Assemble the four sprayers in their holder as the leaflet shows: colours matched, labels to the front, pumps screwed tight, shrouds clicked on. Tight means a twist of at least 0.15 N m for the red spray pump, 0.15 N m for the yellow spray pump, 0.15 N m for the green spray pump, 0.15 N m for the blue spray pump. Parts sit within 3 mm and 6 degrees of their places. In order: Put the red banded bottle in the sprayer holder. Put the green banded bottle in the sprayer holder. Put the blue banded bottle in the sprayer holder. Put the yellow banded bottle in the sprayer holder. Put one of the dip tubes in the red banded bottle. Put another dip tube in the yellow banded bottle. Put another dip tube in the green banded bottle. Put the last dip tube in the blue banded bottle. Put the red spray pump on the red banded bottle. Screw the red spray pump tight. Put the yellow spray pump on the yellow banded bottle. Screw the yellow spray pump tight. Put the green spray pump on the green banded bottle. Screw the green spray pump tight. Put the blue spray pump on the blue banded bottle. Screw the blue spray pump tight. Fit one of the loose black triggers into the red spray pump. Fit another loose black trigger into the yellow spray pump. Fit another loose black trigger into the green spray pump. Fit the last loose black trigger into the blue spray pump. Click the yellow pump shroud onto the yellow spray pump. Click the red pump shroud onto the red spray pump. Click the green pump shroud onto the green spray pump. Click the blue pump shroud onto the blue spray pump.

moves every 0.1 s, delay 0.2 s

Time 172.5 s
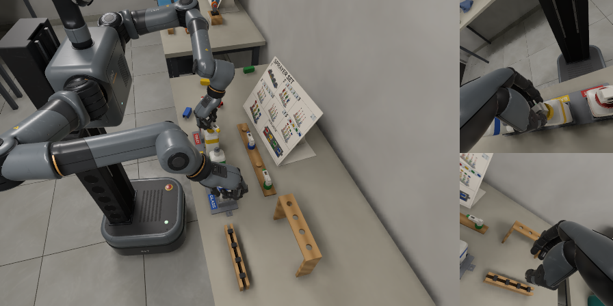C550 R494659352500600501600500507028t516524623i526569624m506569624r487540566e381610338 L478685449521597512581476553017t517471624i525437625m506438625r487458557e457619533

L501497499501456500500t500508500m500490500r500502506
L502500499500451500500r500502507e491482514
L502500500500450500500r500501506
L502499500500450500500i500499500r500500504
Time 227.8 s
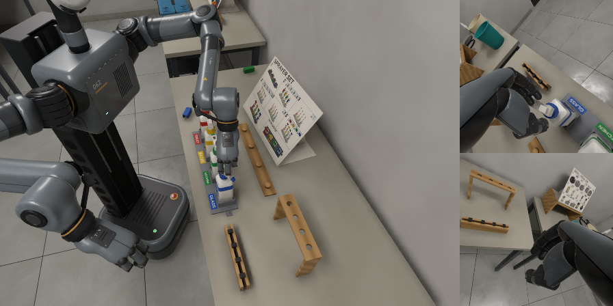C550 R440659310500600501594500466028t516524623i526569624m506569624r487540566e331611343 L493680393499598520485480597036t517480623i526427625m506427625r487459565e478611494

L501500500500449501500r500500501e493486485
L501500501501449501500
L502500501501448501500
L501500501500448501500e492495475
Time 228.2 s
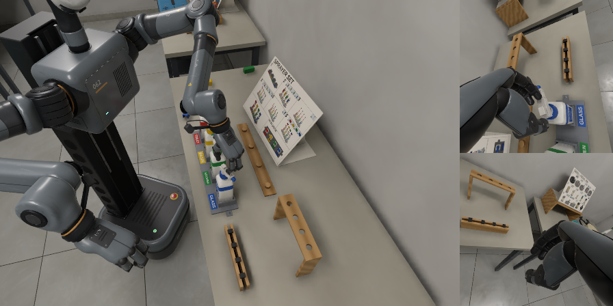C550 R440659310500600501594500466028t516524623i526569624m506569624r487540566e331610343 L493680393483598513422479559036t517480623i526427625m506427625r487460566e475603491

L501500501500449501500
L500500502500449501500e491500474
L499500502500451501500
L499500502500457501500
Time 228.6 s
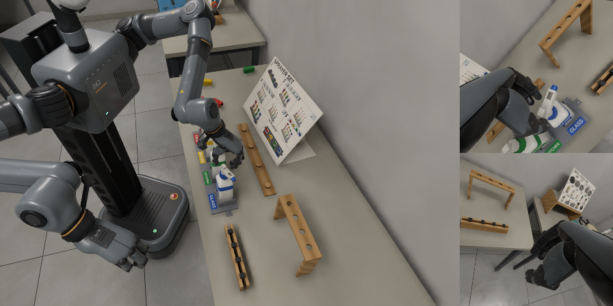C550 R440659310500600501594500466028t516524623i526569624m506569624r487540566e331610343 L494680393476597496404476486036t517480623i526427625m506427625r487460567e472601481

L499500501500474501500
L500500500501491500500
hold
hold
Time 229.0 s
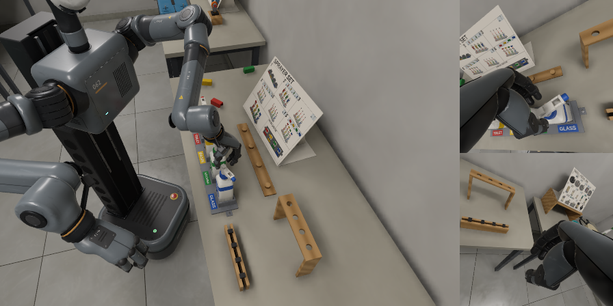C550 R440659310500600501594500466028t516524623i526569624m506569624r487540566e331610343 L493680393480597484424475441036t517480623i526427625m506427625r487460567e470603473

L500507501500502500500t500498500i500503500m500503500
L500514501499503501500t500495500i500505500m500505500e501502501
L500516501i500505500m500505500e501503501
L500514501500501500500t500496500i499505500m500505500
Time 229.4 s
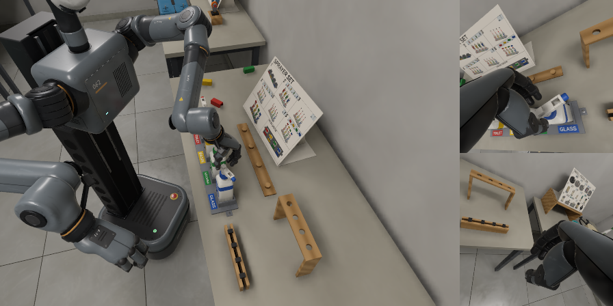C550 R440659310500600501594500466028t516524623i526569624m506569624r487540566e331610343 L493682393480597485423475442034t517479623i526428625m506428625r487460567e470603473

L500509501t500497500i499505500m500505500
L500503500t500497500i499505500m500505500
Lt500497500i499506500m500505500
Lt500497500i499506500m500505500
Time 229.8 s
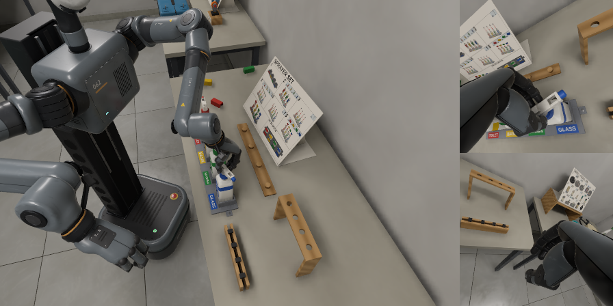C550 R440659310500600501594500466028t516524623i526569624m506569624r487540566e331610343 L494687394479597485422474443023t517474623i525435625m506435625r487460567e470605472

Lt500496500i499506500m500505500
L500500500500502500500t500501500i500501500m500503500
L500500500500509500500t501489498i500506498m500504498r500500499
L500500499500519500500t502478493i499510496m500509495r500500497
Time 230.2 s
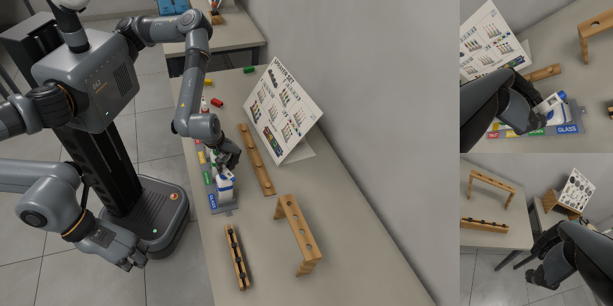C550 R440659310500600501594500466028t516524623i526569624m506569624r487540566e331610343 L494687394479597485422475443017t517473624i525440625m506440625r487460567e470605472

L501500499500532500500t503469488i499515494m500512493
L501500499500542500500r500500497e507496520
L499500498499547500500t503471489i499517494m500513494r500500497
L498499497499549501500r500500497
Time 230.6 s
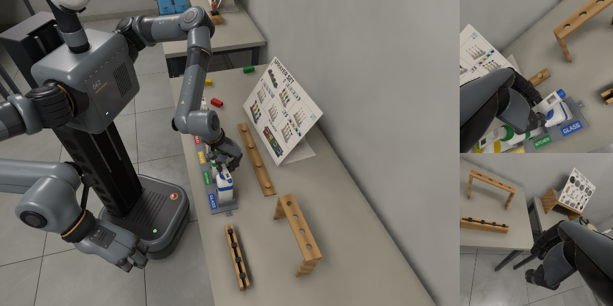C550 R440659310500600501594500466028t516524623i526569624m506569624r487540566e331610343 L494687393476597494406475476013t517470623i525440625m506441624r487459564e472605476

L498499498499550501500m500514494r500500497e507503521
L499500498499550500500
L498500498500549500500r500500497
L497500499500549501500e505509512
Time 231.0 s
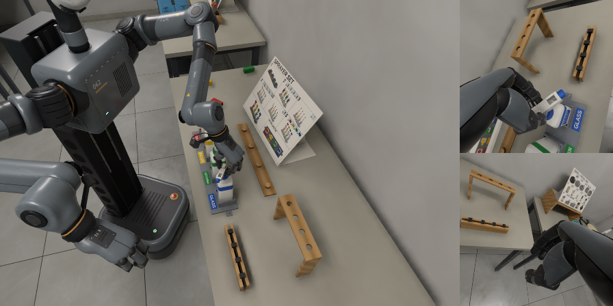C550 R440659310500600501594500466028t516524623i526569624m506569624r487540566e331610343 L493687393479597512415476547013t516470623i525440625m506441624r487459561e475605485

L497500500500549501500
L498500500500549501500r500499498
L498500500500550501500
L498500501500550501500
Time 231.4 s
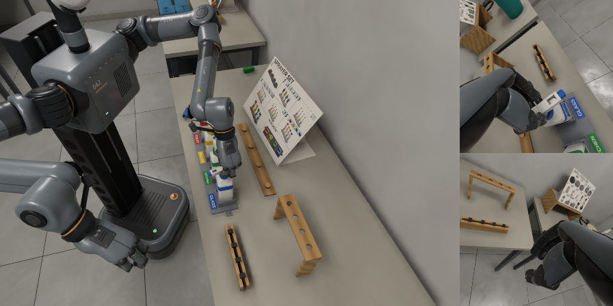C550 R440659310500600501594500466028t516524623i526569624m506569624r487540566e331611343 L493687393493597523470476592013t516470623i525440625m506441624r487459558e477609490

L498500502500549500500m500513494r500498499e501519489
L497500502500549500500
L498500502500546500500
L499500502500540500500
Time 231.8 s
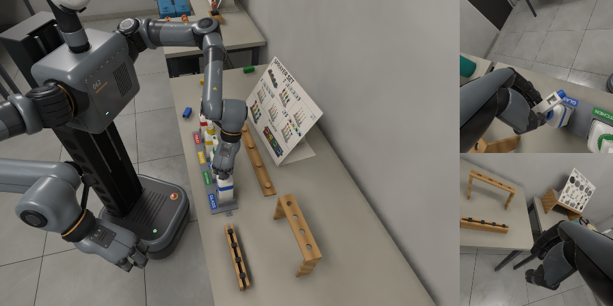C550 R440659310500600501594500466028t516524623i526569624m506569624r487540566e331610343 L493687393511597521541476588013t516470623i525440625m506441624r486458556e479619489

L500500501501529500500e495506482
L500500501501519499500
L500500501500509499500
hold
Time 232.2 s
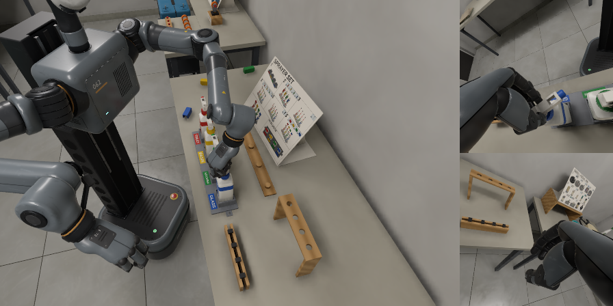C550 R440659310500600501594500466028t516524623i526569624m506569624r487540566e331610343 L492687393520597512580476555013t516470623i525440625m506441624r486457556e477625481

hold
hold
hold
hold
L500499500t502485495i499509497m500507497
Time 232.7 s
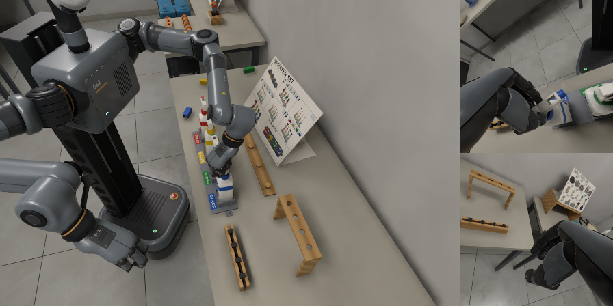C550 R440659310500600501594500466028t516524623i526569624m506569624r487540566e331610343 L492687393521597511583476551013t516470623i525440625m506441624r486457556e477625480

L500498500t501500500i500501500m500501500
L500493500t500501500i500499500m500499500
L500488500500499500500t500501500i500498500m500498500
L500484500500491500500t500501500i500498500m500497500
L500484500501480500500t500502500i500497500m500497500e502486510
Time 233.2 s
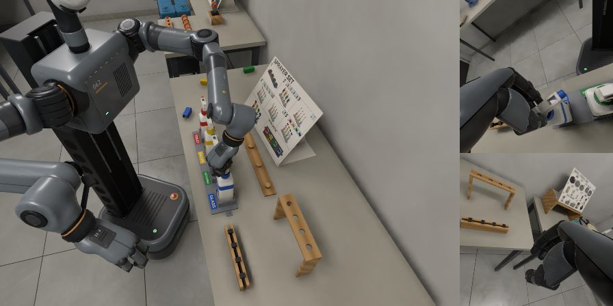C550 R440659310500600501594500466028t516524623i526569624m506569624r487540566e331610343 L492685393521597511583476551017t517473624i525439625m506440625r486457556e477625480

L501490500501466500500t500507500i501490500m500491500r500502504e503483516
L502497499500455500500t500508500i501489500m500489500r500501505e503483521
L502500499500451500500t500505500i501491499r500501505
L502500500500450500500t500501500r500501506
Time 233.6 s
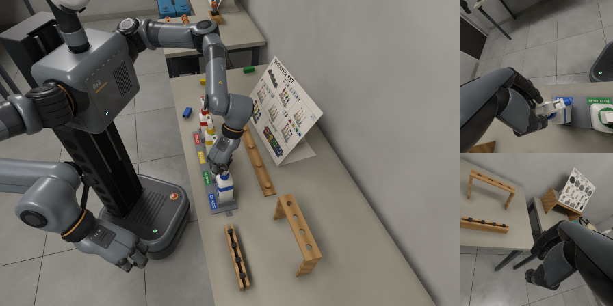C550 R440659310500600501594500466028t516524623i526569624m506569624r487540566e331610343 L493680393515597520556475579027t517477624i525433625m506434625r487458558e478619485

L502500500500450500500r500501505e497476511
L501500500499450500500r500501504
L501500500499450500500r500501503
L502500501500450500500i500501500e492479493
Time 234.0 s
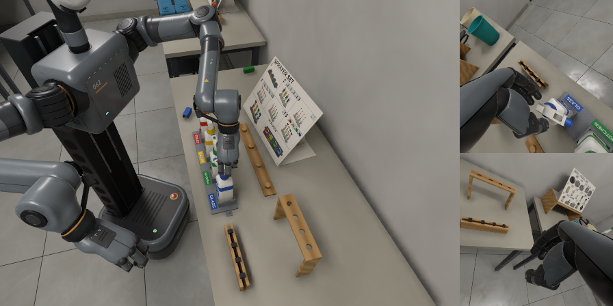C550 R440659310500600501594500466028t516524623i526569624m506569624r487540566e331611343 L493680393497597525486475596037t517480624i526426624m506427625r487459565e477610491

L502500501500449500500
L502500501500449500500
L501500501500450500500e492490481
L502500502500450500500
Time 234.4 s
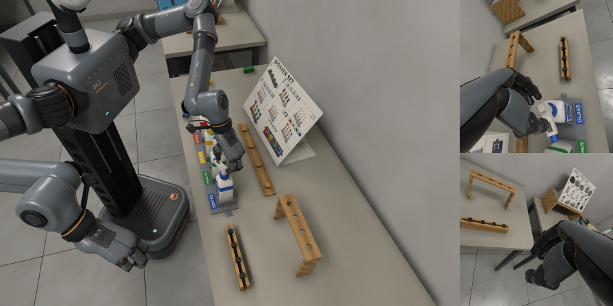C550 R440659310500600501594500466028t516524623i526569624m506569624r487540566e331611343 L493680393480597515423475559036t517480624i526427624m506427625r487460567e474601489

L501500502501450500500e490495476
L500500502501450500500
L500500501501452500500
L499500501501457500500e492504479
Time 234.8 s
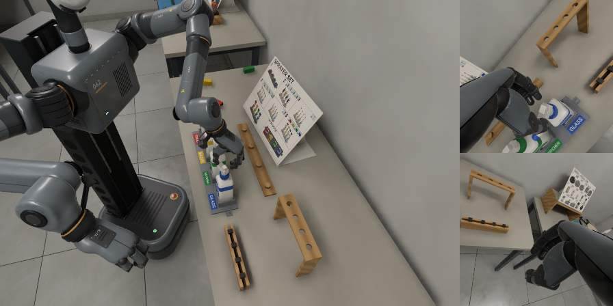C550 R440659310500600501594500466028t516524623i526569624m506569624r487540566e331610343 L494680394475597497404475489036t517480624i526427624m506427625r487460567e471598481

L499500501500474500500
hold
hold
hold
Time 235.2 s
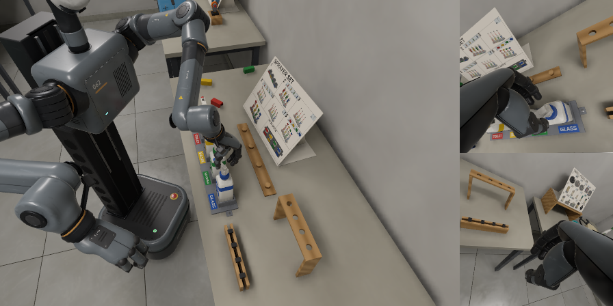C550 R440659310500600501594500466028t516524623i526569624m506569624r487540566e331610343 L494680393480597485421475444036t517480624i526427624m506427625r487460567e468599472

L499507500501499501500t500497500i500502500m500503500
L499514499501498501500t500494500i500504500m500506500
L500516499501498500500i500504500
L500515500t500495500i500504500m500506500
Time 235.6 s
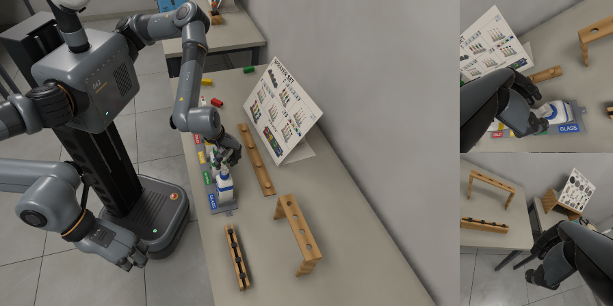C550 R440659310500600501594500466028t516524623i526569624m506569624r487540566e331610343 L493682394479597485422474443034t517478624i526428624m506428625r487460567e468600472

L500509501t500496500i500504500m500506500
Lt500496500i500504500m500506500
Lt500496500i500504500m500506500
Lt500495500i500504500m500506500
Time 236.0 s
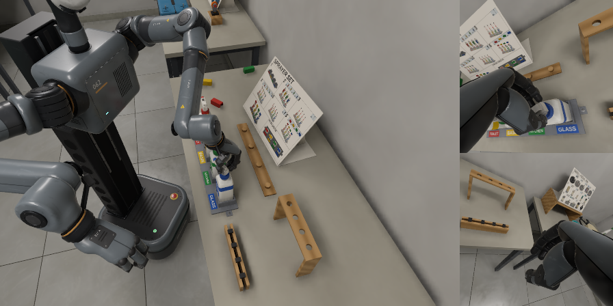C550 R440659310500600501594500466028t516524623i526569624m506569624r487540566e331610343 L494688393479597486423475442021t517472624i525433624m506436625r487460567e468603470

L500500500t500501500i500504500m500501499
L500500500499502500500i500504500
L500500500499510500500t500500499i500505500e501496504
L500500499500519500500t500492498i500501499m500504499
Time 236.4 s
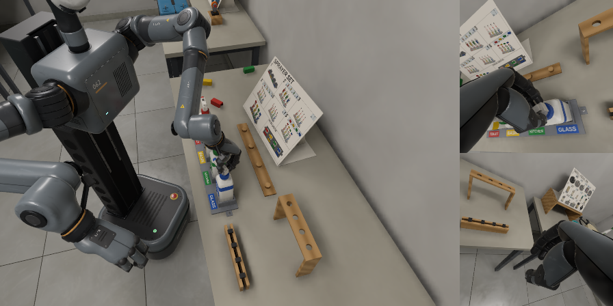C550 R440659310500600501594500466028t516524623i526569624m506569624r487540566e331610343 L494687393479597486423475442017t517472624i525438625m506438625r487460567e468603470

L500500498500532500500t502480495i500506498m500509497r500500498
L500501498500543500500t503470489i499511495m500513494r500500497e507496519
L500500498500547501500t503469488i499515495m500514494
L499500498499548501500i499515494m500514493r500500497
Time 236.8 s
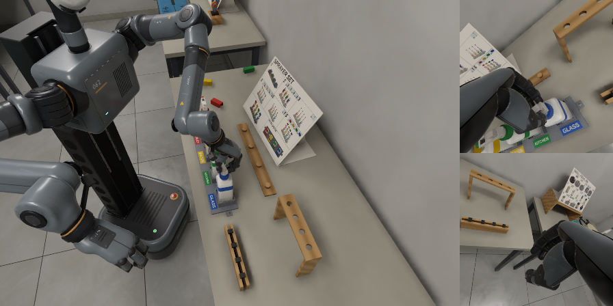C550 R440659310500600501594500466028t516524623i526569624m506569624r487540566e331610343 L494687393476597494406475475014t517470624i525438625m506440624r487460566e470602474

L499500498499549501500r500500497e509504522
L498500499499550501500r500500497
L498500499499550501500r500500497e507507517
L498500499499549501500
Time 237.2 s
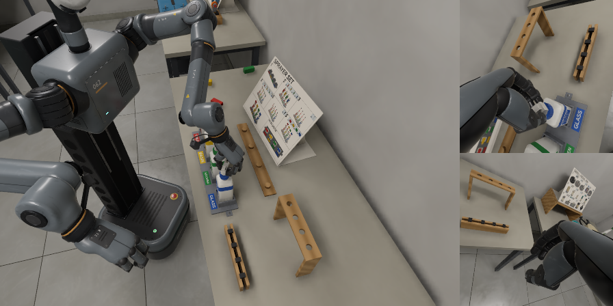C550 R440659310500600501594500466028t516524623i526569624m506569624r487540566e331610343 L494687393478597513415475546013t517469624i525439624m506440624r487460562e473602483

L498500499500549501500i499514495r500500497
L497500500500549501500
L497500500500550500500
L497500501500550500500r500499499e504523494
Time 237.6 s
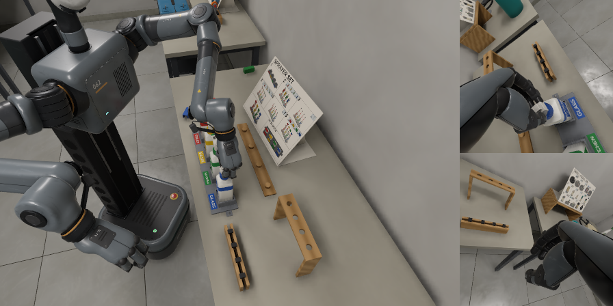C550 R440659310500600501594500466028t516524623i526569624m506569624r487540566e331610343 L493688392493597524470475592013t517469624i525439624m506440624r487460559e476608489

L497500501500550501500
L498500502500549501500
L498501502500546500500r500499499e497516482
L499500502500540500500
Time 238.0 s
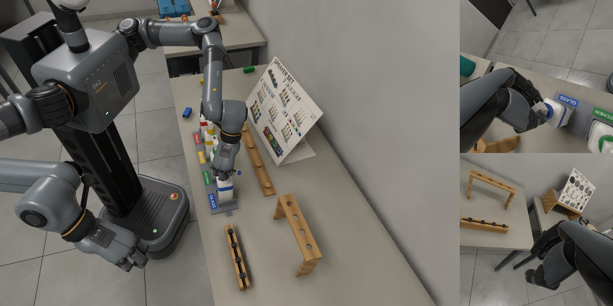C550 R440659310500600501594500466028t516524623i526569624m506569624r487540566e331610343 L492688393511597522541476588013t517469623i525439624m506440624r487459558e478618488

L499500502501529500500
L500500501501519500500
L500500501500510500500
hold
